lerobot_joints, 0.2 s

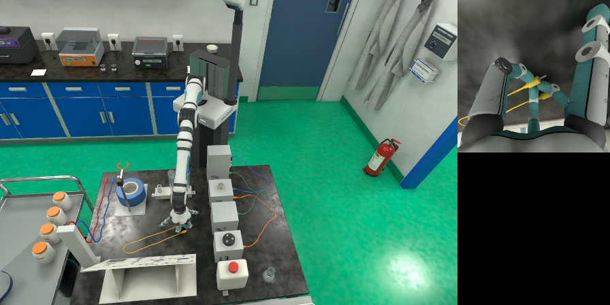R joints -30 81 44 0 55 -27, 677 359 4, 0 0 -100, 54 84 0, 12, tips 0 -14 132, 105 -34 136, 8 11 132, -8 11 132, -104 -34 137. Torso joints 727. Base. Camera 1228 887 1330, -63 -33 -71, -53 85 8
{"j1.pos": -30.2, "j2.pos": 80.6, "j3.pos": 43.8, "j4.pos": -0.2, "j5.pos": 55.3, "j6.pos": -27.2, "grip.pos": 8, "thumb_x.pos": 0.0, "thumb_y.pos": -14.0, "thumb_z.pos": 132.3, "index_x.pos": 104.9, "index_y.pos": -33.8, "index_z.pos": 136.3, "middle_x.pos": 8.2, "middle_y.pos": 11.4, "middle_z.pos": 132.0, "ring_x.pos": -8.1, "ring_y.pos": 11.3, "ring_z.pos": 132.2, "little_x.pos": -103.7, "little_y.pos": -33.8, "little_z.pos": 137.2, "t1.pos": 727.0, "forward.pos": 0.0, "left.pos": 0.0, "turn_left.pos": 0.0}

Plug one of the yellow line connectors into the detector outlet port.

{"j1.pos": -30.2, "j2.pos": 78.9, "j3.pos": 45.4, "j4.pos": 0.0, "j5.pos": 55.3, "j6.pos": -27.3, "grip.pos": 0, "thumb_x.pos": 0.0, "thumb_y.pos": -11.4, "thumb_z.pos": 130.8, "index_x.pos": 102.3, "index_y.pos": -32.9, "index_z.pos": 138.5, "middle_x.pos": 7.2, "middle_y.pos": 8.4, "middle_z.pos": 130.9, "ring_x.pos": -7.2, "ring_y.pos": 9.3, "ring_z.pos": 130.9, "little_x.pos": -102.3, "little_y.pos": -33.4, "little_z.pos": 138.3, "t1.pos": 727.1, "forward.pos": 0.1, "left.pos": 0.0, "turn_left.pos": 0.0}
